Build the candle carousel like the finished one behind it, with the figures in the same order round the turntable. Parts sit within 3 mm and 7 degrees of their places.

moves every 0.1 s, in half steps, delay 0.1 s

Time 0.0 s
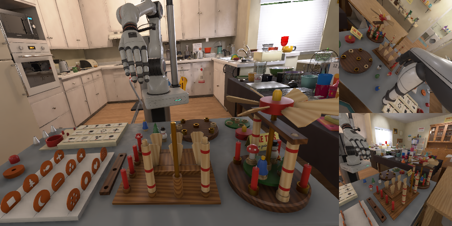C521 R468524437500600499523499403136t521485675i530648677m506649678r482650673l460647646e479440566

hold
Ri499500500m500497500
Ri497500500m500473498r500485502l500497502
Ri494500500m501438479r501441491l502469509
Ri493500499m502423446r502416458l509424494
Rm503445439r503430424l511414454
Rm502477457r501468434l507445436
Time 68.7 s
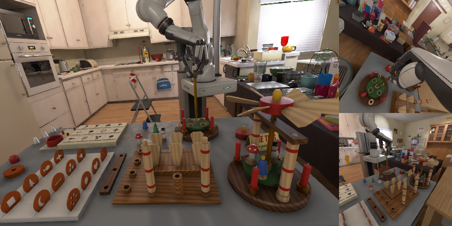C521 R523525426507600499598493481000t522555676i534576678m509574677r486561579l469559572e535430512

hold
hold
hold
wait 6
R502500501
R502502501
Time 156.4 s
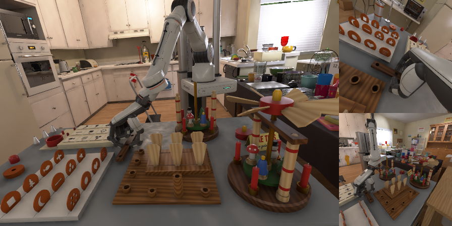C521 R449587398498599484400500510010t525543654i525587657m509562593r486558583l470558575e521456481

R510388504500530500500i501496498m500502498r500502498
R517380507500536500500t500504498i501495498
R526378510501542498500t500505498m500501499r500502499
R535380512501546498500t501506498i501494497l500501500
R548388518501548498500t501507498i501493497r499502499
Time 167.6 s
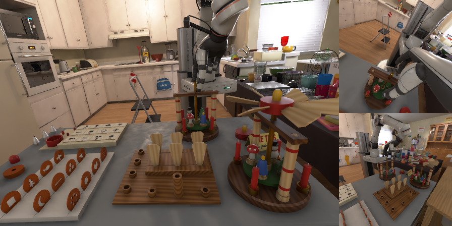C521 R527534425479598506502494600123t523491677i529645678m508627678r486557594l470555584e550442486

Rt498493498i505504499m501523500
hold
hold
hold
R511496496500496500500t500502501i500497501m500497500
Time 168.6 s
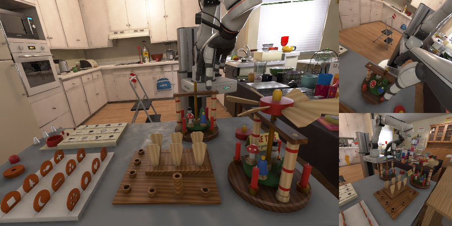C521 R536532422480598504491494599113t521499678i534633678m509634678r486557594l470555584e555443485

R558488479502472494500i500489500m500488500
R564488476502466494500t500501498i500490500m500488500
R565494475501464493500t500508499i500489500m500488500
R565500475502464491500t500510500i500489500m500488500
R561506476502464491500t500511500i500489500m500488500
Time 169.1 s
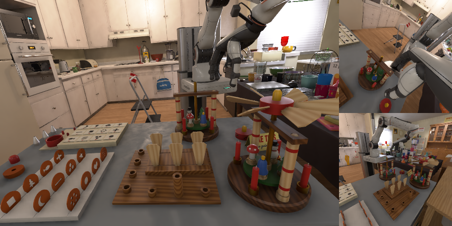C521 R553530414485599502461493592086t522507677i534615678m509614678r486557594l470555584e563445484

R559514478501462493500t500512500i500488500m500488500
R553526480501462493500t500511500i500487500m500488500
R544538483501466493500t500511500i500487500m500488500
R536548486499466492500t500511500i500493500m500495500
R530556490499466492500t500511500i500494500m500495500
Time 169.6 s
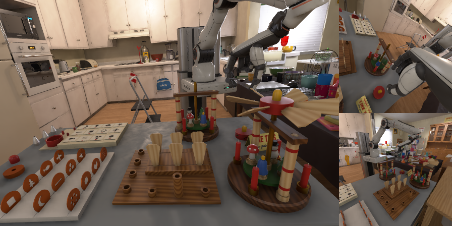C521 R567539408492600500432494573051t521524677i534597678m508596678r486557594l470555584e571448483

R524562491499466492500t500511500
R517566493501468493500t500512500
R510562498501474493500t500503499i500497499m500497499
R503552500500482494500t500506499i500496499m500496499r500500497l500501498
R499540502498488496500t500503500i500500499m501500500r499500500l500500501
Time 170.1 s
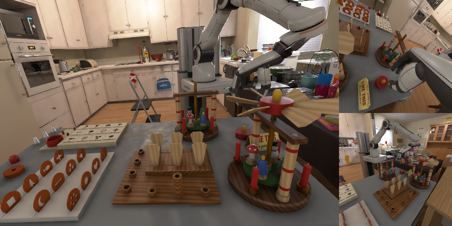C521 R572556406497600500415497553034t522536676i534591678m508592677r486557593l470555584e575449482

R499534502500490497500t500505500i500499500m500499500r500500499l501500500
R499528502t500500501i500502501m500502501r500500502l500500502
R499522502498496499500t499500500r500500501
hold
R497502503m500501500
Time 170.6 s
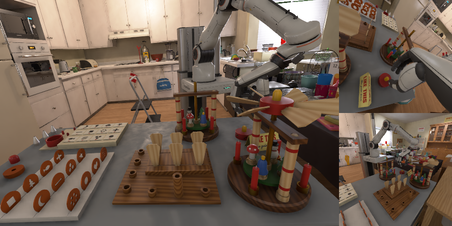C521 R573564406498600500412499548032t521540677i534593678m509593678r486557594l469556585e575450481

Rl501500500
hold
R499500502
R499512502
R497528500
R497538500
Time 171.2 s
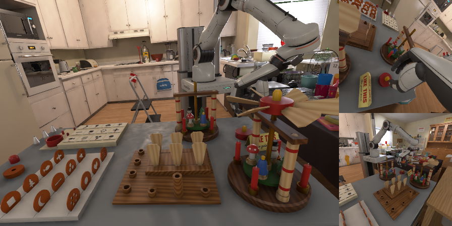C521 R572567406499600500412499548032t521540676i534593678m509593678r486557594l470556585e575452480

R499540502
R497544503
R497542503
R497534503
R499524502
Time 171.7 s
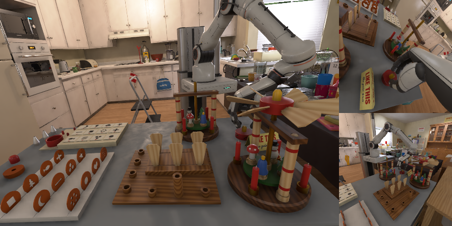C521 R572578406498600500412499548032t521540676i534593678m509593678r486557594l470556585e577457476

R499512502
R499502502
hold
hold
R499500502t500503500i500496500m500497500
Rt500505500i500493500m500495500
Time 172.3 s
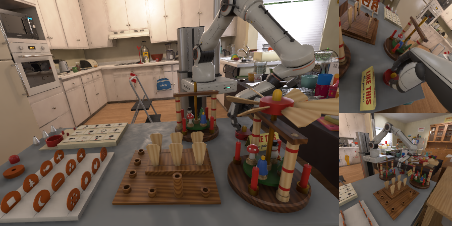C521 R572580407499600500412499548032t521540676i534593678m509593678r486557594l470556585e577457476

Rm500495499
R499498502t500504500i500493500m500494500
Rt500504500i500493499m500495500
Rt500504500i500493499m500495500
Rt500504500i500494500m500495500
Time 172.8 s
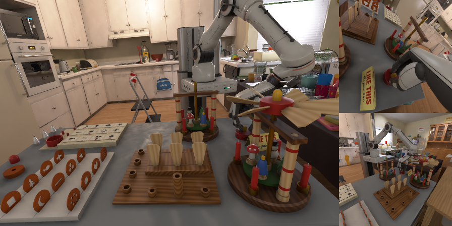C521 R572580406499600500412499548016t521546677i534582678m509585678r486557594l470556585e577457476

Rt500504500i499500500m500495500
Rt500505500i500502500m500495500
Rt500503499i500498499m500499499r500500499l500500499
Rt501506498i500495499m500498498r500501497l500500497
Rt500506498m500497498r500500496l501500496
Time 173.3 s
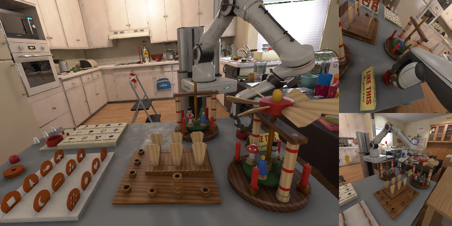C521 R572580406499600500412499548010t522549677i534579678m509582678r486557594l470556584e577457476

Rt500505498r500500496l501501496
R499494502t500506498r500500496l501501496
R499478502r500500496l501501496
R499454502r500501496
R496426502r500501496l500501497
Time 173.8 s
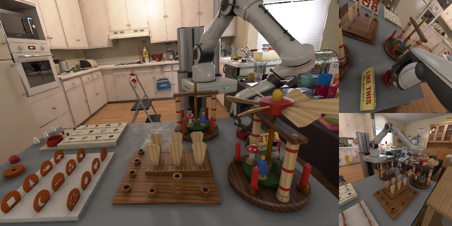C521 R572577406499600499412499548008t522550676i534578678m509581678r486557587l470557578e576455477

R492404503m500497498r500501496l500501497
R485384508t500507498i499497499m500496498r500501496l500501497
R478376510t500508498l500501497
R470378513502502501500t500509498i499496499r499502498
R460378515r499502498l500501499
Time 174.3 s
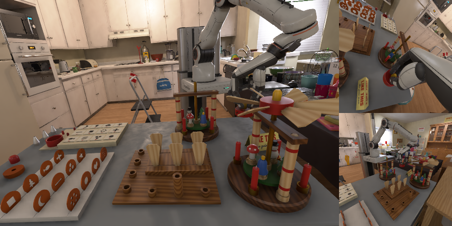C521 R569548408499600499412500548008t521550676i534578678m509581678r486558581l469559573e571442489

R447382520l500501499
R441386525
R432396528
R424400529
R413406533
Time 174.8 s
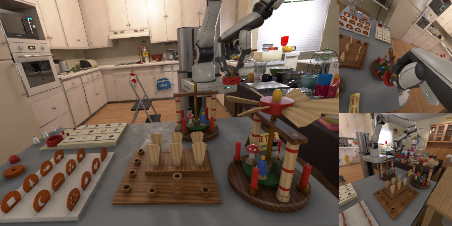C521 R553518414499600499412500548008t521550676i534577678m509582678r486560580l469560572e562432504

R412418534
R414440534
R421464532
R434500527
R449532522
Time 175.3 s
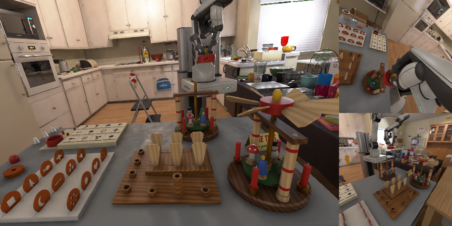C521 R531501422499600499412500548008t521550676i534577678m509582678r486560580l469560572e555427515

R467562513
R481576510
R492566506
R497544503
R500520503
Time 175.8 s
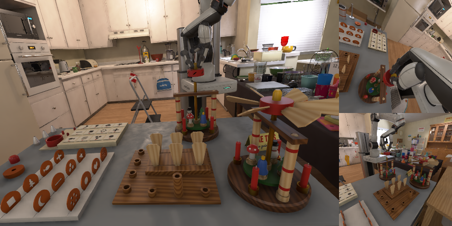C521 R525518425498600500412499548008t521550676i534577678m509582678r486560580l469560572e555427513

hold
R499498502
hold
hold
R499502502
R496504502499500502500
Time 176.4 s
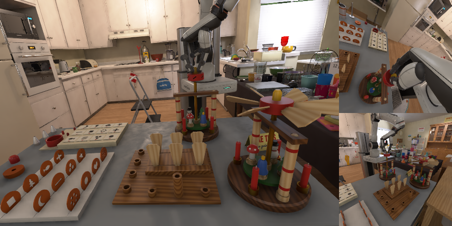C521 R525519425498600500412499548008t521550676i534577678m509582678r486560580l469560572e555427513

R496506502497500503500
R496506502
R497506503
R500508503
R500510503
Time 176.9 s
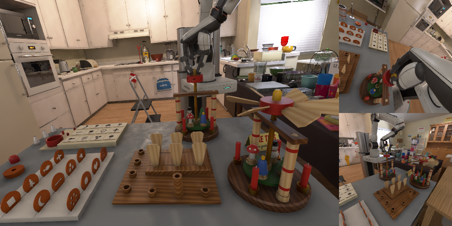C521 R524521425497600499412498548008t521550676i534577678m509582678r486560580l469560572e555427513

R499510502
R499510502
R500510503
R500510503
R499510502
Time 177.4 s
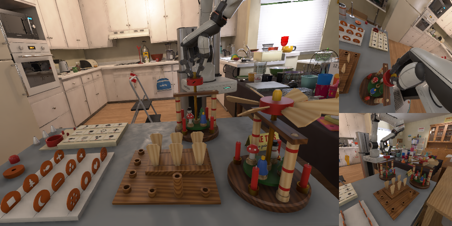C521 R524525425497600499412498548008t521550676i534577678m509582678r486560580l469560572e555428512

R499510502
R500508503
R500504503
R499498502
R499498502
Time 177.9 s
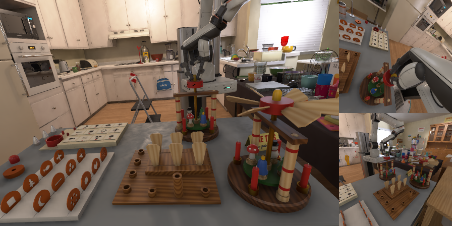C521 R524527425497600499412498548008t521550676i534577678m509582678r486560580l469560572e555428511

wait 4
Rt501507497r500501499
Rt500503499i500498499m500498499
R500500500t500499500i500501500m500501500r500499500
Rr500499500
R500500503t500499500i500502500m500502500
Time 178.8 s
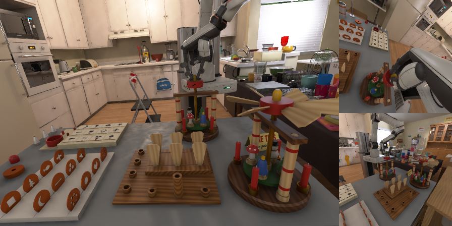C521 R524527425497600499412498548010t521549676i534578678m509582678r486560580l469560572e555428511

Rt500498500i500503500m500502500
Rt500496500i500504500m500504500
Rt500489500i500513500m500509500r500497504l501498505
Rt500487500i500512500m500509500r500498509l500498504
Rt500488500r500499507l501497508
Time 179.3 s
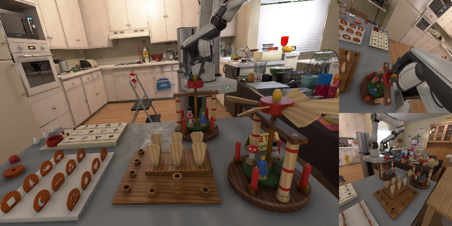C521 R524527425497600499412498548025t521542676i534587678m509589678r486558582l469558575e555428511

Rr500500504l500499505
Rr500500503l500501504
Rt500503500r500500503l500500502
Rt500506500r500500503l501500502
Rr500500503
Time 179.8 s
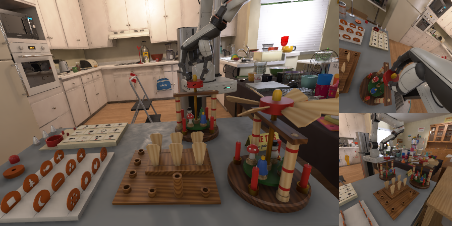C521 R524527425497600499412498548037t521535676i534593678m509594678r486557590l469557582e555428511

Rr500500503l501500502
R499496502t500502500l500499502
R499484502l500499501
R502466501l500499501
R500448503495496496500
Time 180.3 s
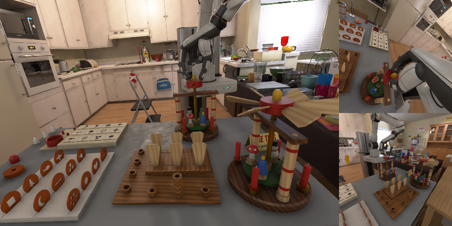C521 R524525425497600499412498548032t521540676i534593678m509594678r486557593l469556584e555427513

R499436502492488488500
R494430495490476481500l501500500
R492434482489464477500
R491456465490458475500
R490484451494456476500
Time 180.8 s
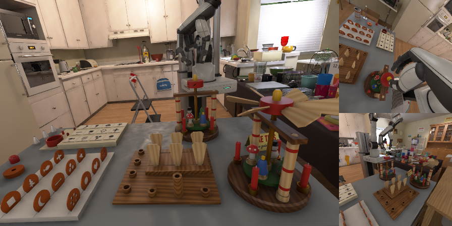C521 R524508422513599492405515528032t521540676i534593678m509594678r486557593l470556585e553424525

R489514440499450477500
R489530437497444479500
R489540443496442480500
R490542448492440485500
R490544451488438487500
